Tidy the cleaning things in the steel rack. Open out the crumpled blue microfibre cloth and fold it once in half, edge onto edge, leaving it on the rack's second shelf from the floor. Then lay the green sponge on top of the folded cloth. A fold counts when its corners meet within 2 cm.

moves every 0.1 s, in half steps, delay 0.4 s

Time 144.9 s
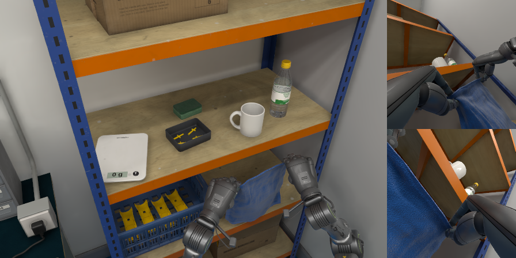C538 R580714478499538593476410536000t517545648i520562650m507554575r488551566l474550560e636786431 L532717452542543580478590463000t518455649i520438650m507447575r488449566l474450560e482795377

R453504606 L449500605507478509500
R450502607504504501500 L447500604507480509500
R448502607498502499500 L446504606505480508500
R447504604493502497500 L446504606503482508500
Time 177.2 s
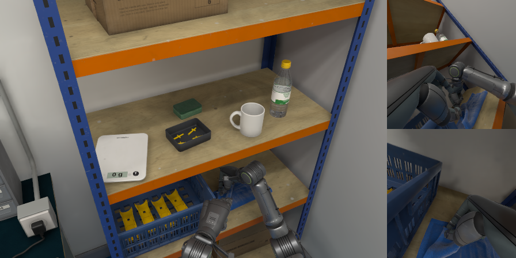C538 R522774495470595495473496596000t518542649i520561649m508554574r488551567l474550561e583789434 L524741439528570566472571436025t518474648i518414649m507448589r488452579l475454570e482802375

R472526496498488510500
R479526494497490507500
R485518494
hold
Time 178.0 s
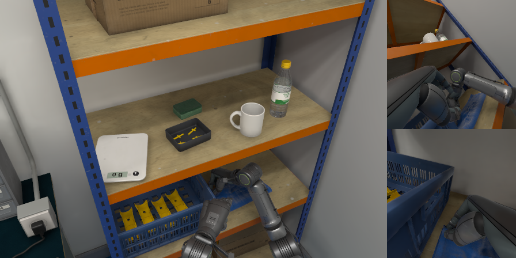C538 R512779495460591489460494592000t519542649i520561649m508554574r488551567l474550560e582793433 L524741439528570566472571436025t518474648i518414649m507448589r488452579l475454570e482802375

R500498500t500510497i501495498m500499503r500500502l501499502
R500500500t499495499i498514502m500499507r500496504l501499504
R499502502t499483499i498524500m500498512r500498507l501497508
Rt499481499i498527500m500501509l500498505
R497500501t500485500i500517498m500500507r500500504l500499503
Rt500494500i500508499r500500502l500500502
Rr500500502
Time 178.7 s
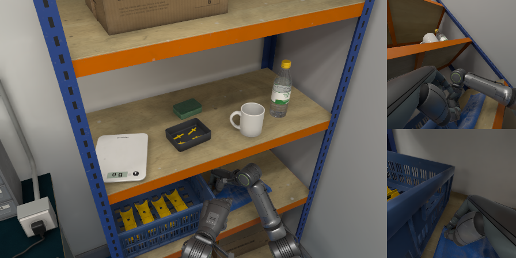C538 R511779495460591489460494592000t518540648i519564650m508553579r488549570l474548563e582794433 L524741439528570566472571436025t518474648i518414649m507448589r488452579l475454570e482802375

R498496499r500500502l501500502
R498494499t500501500r500500502l501500502
R500488500r500500502
R504474501r500500502l500500501
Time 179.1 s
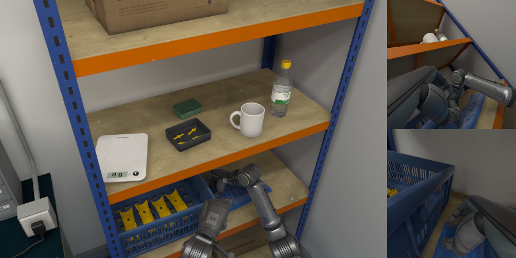C538 R511780495460591489460494592029t518523648i518587650m508552588r488548575l474547569e582794433 L524741439528570566472571436025t518474648i518414649m507448589r488452579l475454570e482802375

R509456504503498499500
R526436510504496495500
R549426519506494490500
R574436531508494484500
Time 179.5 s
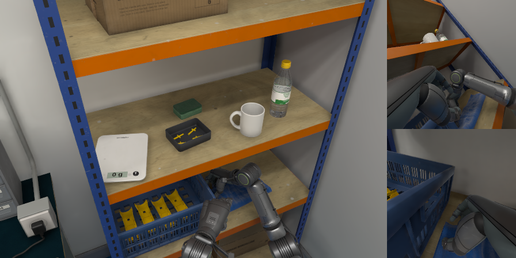C538 R511778496460591489460494592029t518524648i518588650m508552588r488548578l475547571e582792434 L524741439528570566472571436025t518474648i518414649m507448589r488452579l475454570e482802375

R593456538510494480500
R606474543510494478500
R609482546513494477500
R611486547514494475500
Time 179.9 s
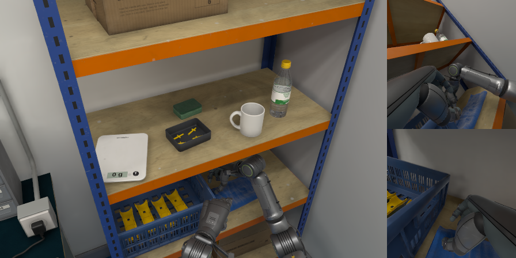C538 R519767499465593491457493590028t518524648i518588650m508552588r488548578l475547571e584781435 L524741439528570566472571436025t518474648i518414649m507448589r488452579l475454570e483802375

R609492544515494473500
R609498544515494472500
R609502544516494470500
R606504543518494470500
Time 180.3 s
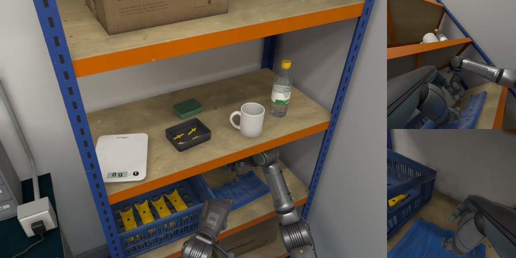C538 R538764507478598496453493588028t518524648i518588650m508552588r488548578l475547571e592773436 L524741439528570566472571436025t518474648i518414649m507448589r488452579l475454570e482802375

R601506539516494470500
R586506533514494475500
R567504526510496478500
R542500514
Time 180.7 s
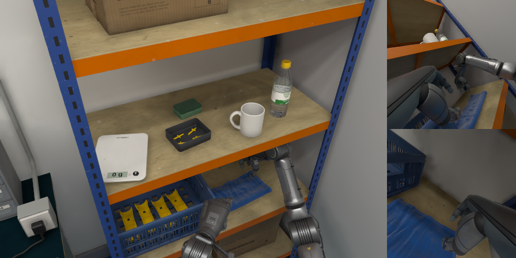C538 R558765516495600504448494585028t518524648i518588650m508552588r488548578l475547571e599769436 L524741439528570566472571436025t518474648i518414649m507448589r488452579l475454570e482802375

R519498505505498493500
hold
hold
hold
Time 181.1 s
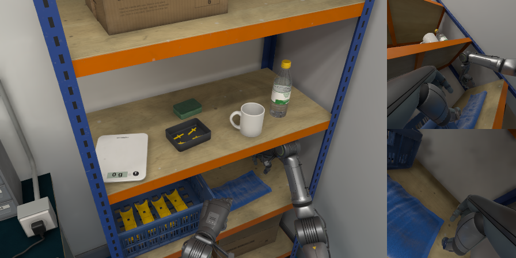C538 R571766522508599511445495583028t518524648i518588650m508552588r488548578l475547571e603768436 L524741439528570566472571436025t518474648i518414649m507448589r488452579l475454570e482802375

R488504480504502506500
R478512462509504514500
R470524444514504520500
R468534434515506523500
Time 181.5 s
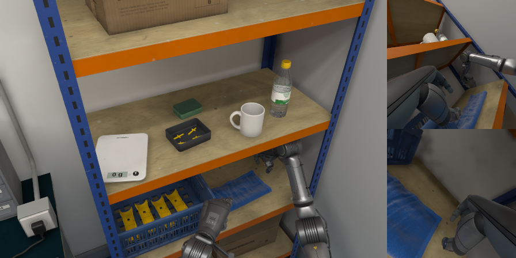C538 R572766522509599512444495583028t518524648i518588650m508552588r488548578l475547571e604768436 L524741439528570566472571436025t518474648i518414649m507448589r488452579l475454570e482802375

R469542437513504522500
R476548450509502516500
R484548468
R492542482500500504500
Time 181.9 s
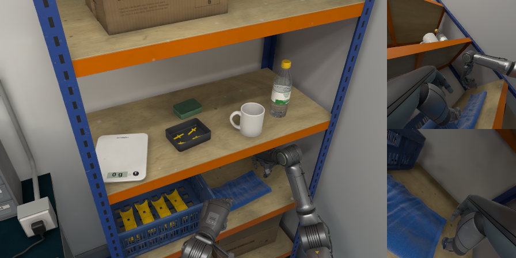C538 R567769515499598520448483584028t518524648i518588650m508552588r488548578l475547571e611783436 L524741439528570566472571436025t518474648i518414649m507448589r488452579l475454570e482802375

R496530488
R499514491
R504504491
R504498489
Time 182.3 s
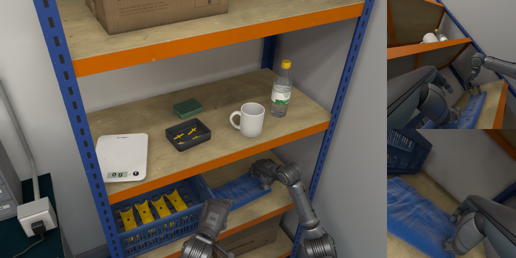C538 R564778508493597524450476583028t518524648i518588650m508552588r488548578l475547571e617795434 L524741439528570566472571436025t518474648i518414649m507448589r488452579l475454570e482802375

R507498488
R506496485
R508496486
R507496488t500499500
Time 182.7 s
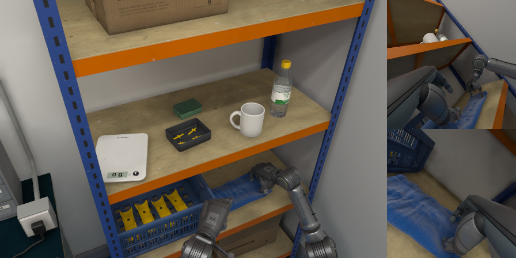C538 R564780507492597524451476583028t518524648i518588650m508552588r488548578l475547571e619798433 L524741439528570566472571436025t518474648i518414649m507448589r488452579l475454570e482802375

R506498490
hold
R502490494
R501472496
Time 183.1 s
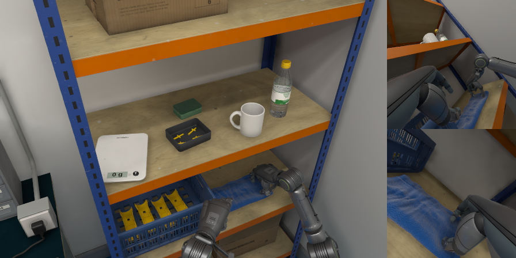C538 R565780505492597524450476583028t518524648i518588650m508552588r488548578l475547571e621798433 L524741439528570566472571436025t518474648i518414649m507448589r488452579l475454570e482802375

R502454505499500497500
R508438524497498492500
R512436546492498488500
R519448563489496483500
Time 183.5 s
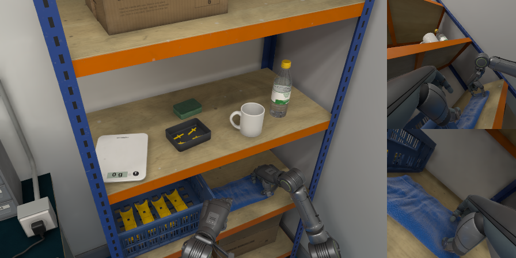C538 R566779504492597523450476583029t518524648i518588650m508552588r488548578l475547571e622797433 L524741439528570566472571436025t518474648i518414649m507448589r488452579l475454570e482802375

R520464570488496480500
R522474566490496481500
R518480554494498483500
R511486532498498489500
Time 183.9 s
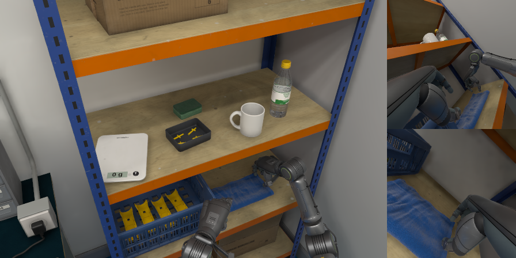C538 R568769510498598519448483584029t518523648i518588650m508552588r488548578l475547571e614785436 L524741439528570566472571436025t518474648i518414649m507448589r488452579l475454570e482802375

hold
hold
hold
hold
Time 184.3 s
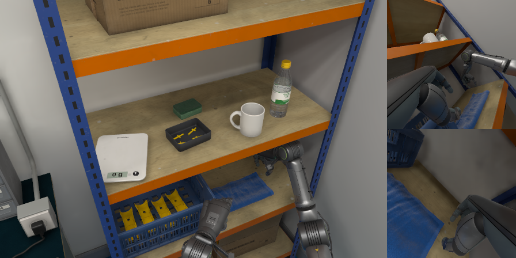C538 R572766520507599513445493583029t518523648i518588650m508552588r488548578l475547571e606771436 L524741439528570566472571436025t518474648i518414649m507448589r488452579l475454570e482802375

R485504479504504506500
R471512459508506512500
R459522439512508518500
R455526429513508522500
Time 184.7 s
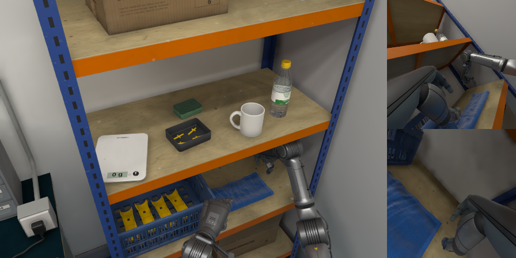C538 R572766521508599514445493583029t518523648i518588650m508552588r488548578l475547571e605770436 L524741439528570566472571436025t518474648i518414649m507448589r488452579l475454570e482802375

R458530430512508520500
R468534438509506516500
R481532454
R491530469
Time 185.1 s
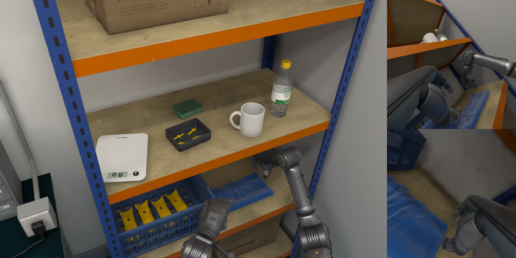C538 R566769513500598520450483585029t518523648i518588650m508552588r488548578l475547571e610784436 L524741439528570566472571436025t518474648i518414649m507448589r488452579l475454570e482802375

R500522478
R505516482
R506508483
R507504481
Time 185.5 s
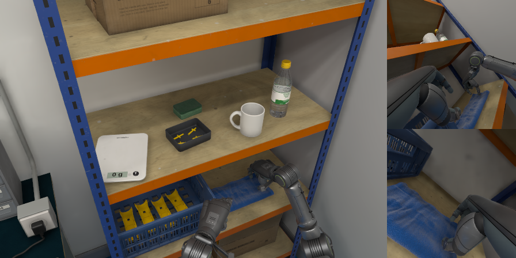C538 R562775504494597525453475585029t518523648i518588650m508552588r488548578l475547571e615795434 L524741439528570566472571436025t518474648i518414649m507448589r488452579l475454570e482802375

R507504481
R506504483
R506504483
R506504483
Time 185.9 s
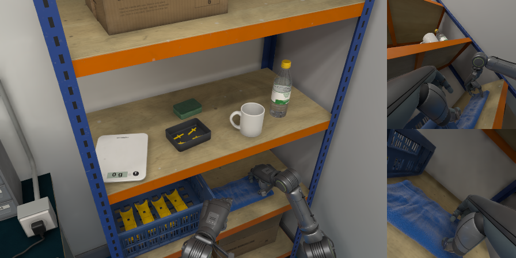C538 R562777501494597524453476585029t518523648i518588650m508552588r488548578l475547571e618798434 L524741439528570566472571436025t518474648i518414649m507448589r488452579l475454570e482802375

R506504483
R506502485
R505502487
R504498489
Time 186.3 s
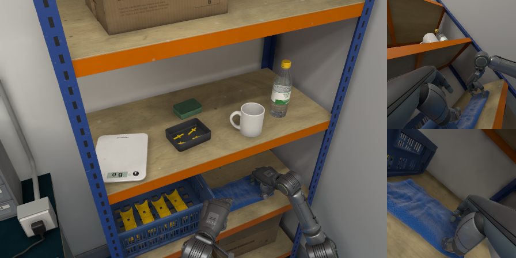C538 R564779499494597524453476585029t518523648i518588650m508552588r488548578l475547571e620799433 L524741439528570566472571436025t518474648i518414649m507448589r488452579l475454570e482802375

R505482493
R504460501
R511442526498498495500
R519436552494496489500
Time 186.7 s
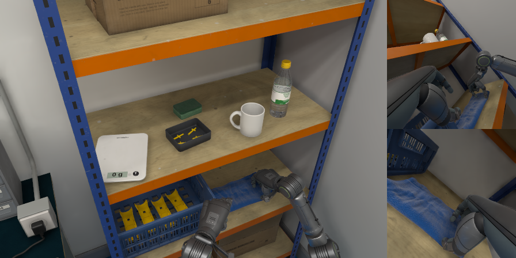C538 R565780497494597524453476585029t518523648i518588650m508552588r488548578l475547571e622800432 L524741439528570566472571436025t518474648i518414649m507448589r488452579l475454570e482802375

R525448574489494485500
R527462585488492482500
R526474583490492481500
R525480574494492483500
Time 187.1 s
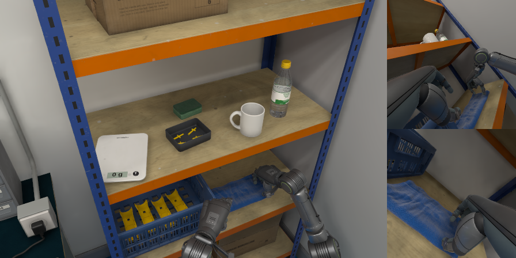C538 R567772500496597522452479585029t518523648i518588650m508552588r488548578l475547571e619792434 L524741439528570566472571436025t518474648i518414649m507448589r488452579l475454570e482802375

R518484554496496488500
R510490530498498493500
hold
hold
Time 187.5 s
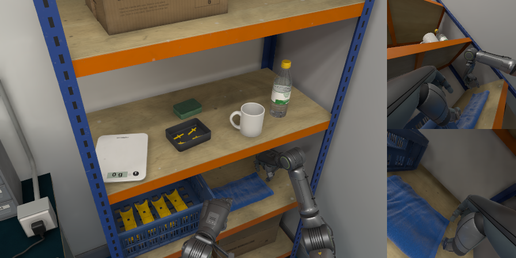C538 R572767514505599514446490584029t518523648i518588650m508552588r488548578l475547571e610777436 L524741439528570566472571436025t518474648i518414649m507448589r488452579l475454570e482803375

hold
R499500504500508504500
R499502508500516511500
R499506515500526517500
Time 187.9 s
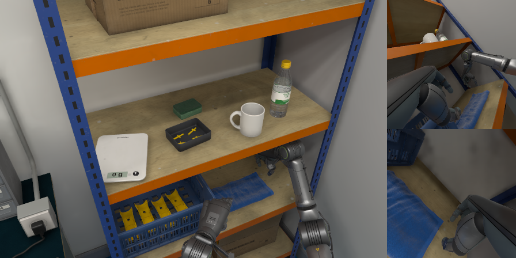C538 R573766518508599513445493583029t518523648i518588650m508552588r488548578l475547571e607772436 L524741439528570566472571436025t518474648i518414649m507448589r488452579l475454570e482802375

R499506519498532523500
R500508522497536525500
R500510523498538527500
R498510523498538527500
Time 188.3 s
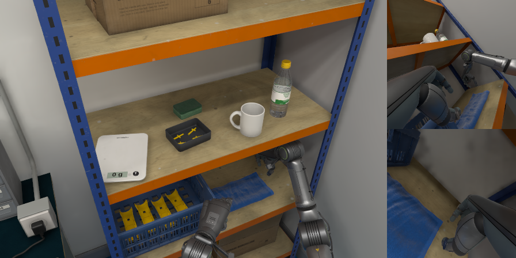C538 R573767520503599513452491587029t518523648i518588650m508552588r488548578l475547571e608773436 L524741439528570566472571436025t518474648i518414649m507448589r488452579l475454571e482802375

R498510523498538527500
R498508523498538527500
R498510521498538527500
R498510521498538527500
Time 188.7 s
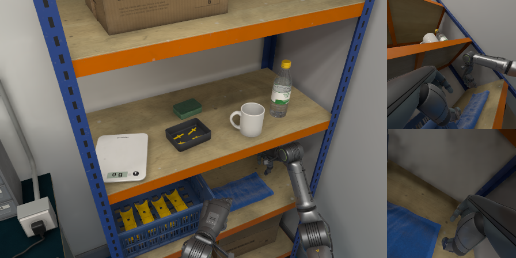C538 R572769524490599511475487596029t518523648i518588650m508552588r488548578l475547571e608776436 L524741439528570566472571436025t518474648i518414649m507448589r488452579l475454570e482802375

R498510521499538525500
R498508521499538525500
R497510520499538525500
R497510518499536525500
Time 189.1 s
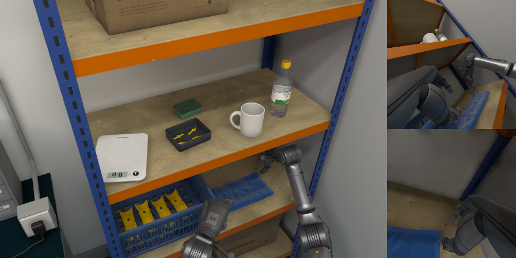C538 R571771528477596513500486599029t518523648i518588650m508552588r488548578l475547571e608779436 L524741439528570566472571436025t518474648i518414649m507448589r488452579l475454570e482802375

R498514516498532523500
R499530513498526516500
R498546510499518513500
R500552506
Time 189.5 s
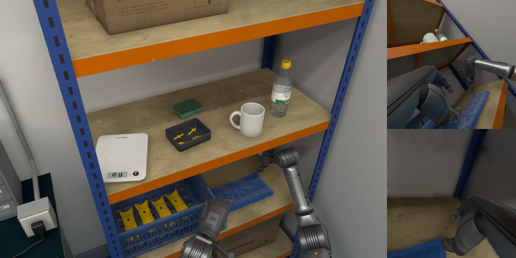C538 R570773532466592519524489596029t518523648i518588650m508552588r488548578l475547571e608782436 L524741439528570566472571436025t518474648i518414649m507448589r488452579l475454570e482802375

R499542502
R500522500
R499508497
R499500497
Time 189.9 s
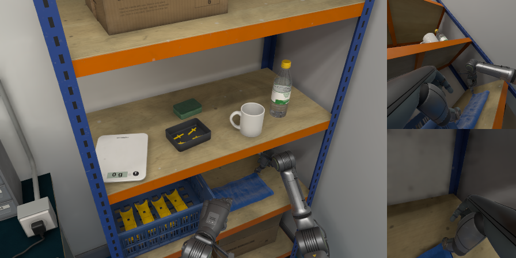C538 R570780535460589522537493593029t518523648i518588650m508552588r488548578l475547571e608787436 L524741439528570566472571436025t518474648i518414649m507448589r488452579l475454570e482802375

R499496497
R500482496
R501464492
R505450476499504502500
R508448456500508504500
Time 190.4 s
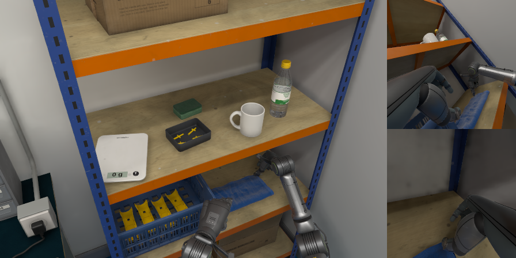C538 R570783535460589523537493593029t518523648i518588650m508552588r488548578l475547571e609790436 L524741439528570566472571436025t518474648i518414649m507448589r488452579l475454570e482802375

R511466433502512507500
R512488419502514507500
R511502410501514509500
R511506410499514508500
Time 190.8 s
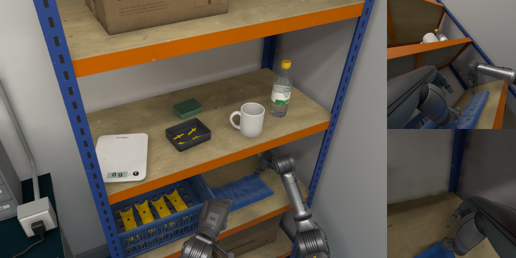C538 R570777533460589523538493592029t518523648i518588650m508552588r488548578l475547571e609787436 L524741439528570566472571436025t518474648i518414649m507448589r488452579l475454571e482802375

R511504423499514508500
R507502438498510506500
R504502461499506504500
hold
